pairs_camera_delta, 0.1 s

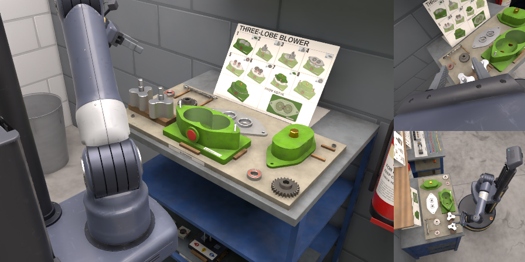R -201 -282 1239, 76 34 56, 36 50 -79, 60. Base. Camera 685, 0 -85 -53

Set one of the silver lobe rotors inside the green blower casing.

position x=-36 y=+4 z=+13 rotation rx=-0.3 ry=-3.2 rz=-1.5 | base forward=+0 left=+0 turn_left=+0.0
